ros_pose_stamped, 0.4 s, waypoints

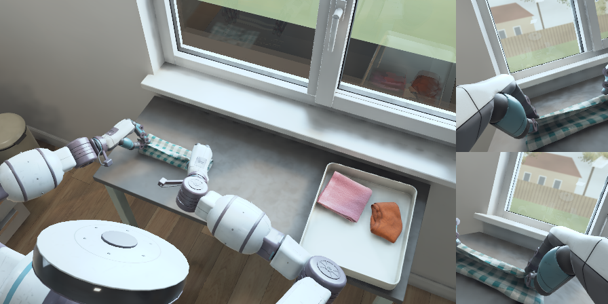R 743 215 49, 45 34 -83, 88 0 47, 0, tips 21 43 153, 29 60 154, 6 58 153. L 739 432 50, 45 -35 -82, -88 0 -48, 0, tips 20 -46 154, 30 -61 154, 6 -60 154. Base. Camera -31 -322 1315, 53 29 -80, 42 -91 -4
right_pose: {position: {x: 0.7426, y: 0.2151, z: 0.0486}, orientation: {x: 0.647, y: 0.704, z: 0.288, w: 0.052}}
right_gripper: {position: 0.0000}
right_thumb: {thumb_x: 0.0205, thumb_y: 0.0426, thumb_z: 0.1527}
right_index: {index_x: 0.0291, index_y: 0.0602, index_z: 0.1540}
right_middle: {middle_x: 0.0062, middle_y: 0.0576, middle_z: 0.1533}
left_pose: {position: {x: 0.7395, y: 0.4318, z: 0.0496}, orientation: {x: -0.644, y: 0.704, z: -0.295, w: 0.051}}
left_gripper: {position: 0.0000}
left_thumb: {thumb_x: 0.0202, thumb_y: -0.0460, thumb_z: 0.1540}
left_index: {index_x: 0.0299, index_y: -0.0606, index_z: 0.1541}
left_middle: {middle_x: 0.0057, middle_y: -0.0597, middle_z: 0.1538}
base: {forward: 0.0000, left: 0.0000, turn_left: 0.000}

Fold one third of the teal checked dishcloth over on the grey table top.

right_pose: {position: {x: 0.7319, y: 0.2156, z: 0.0311}, orientation: {x: 0.630, y: 0.701, z: 0.322, w: 0.092}}
right_thumb: {thumb_x: 0.0215, thumb_y: 0.0478, thumb_z: 0.1516}
right_index: {index_x: 0.0291, index_y: 0.0554, index_z: 0.1522}
right_middle: {middle_x: 0.0057, middle_y: 0.0585, middle_z: 0.1533}
left_pose: {position: {x: 0.7277, y: 0.4329, z: 0.0318}, orientation: {x: -0.626, y: 0.702, z: -0.328, w: 0.089}}
left_thumb: {thumb_x: 0.0222, thumb_y: -0.0620, thumb_z: 0.1491}
left_index: {index_x: 0.0289, index_y: -0.0535, index_z: 0.1516}
left_middle: {middle_x: 0.0065, middle_y: -0.0582, middle_z: 0.1526}
base: {forward: -0.0001, left: 0.0000, turn_left: 0.000}
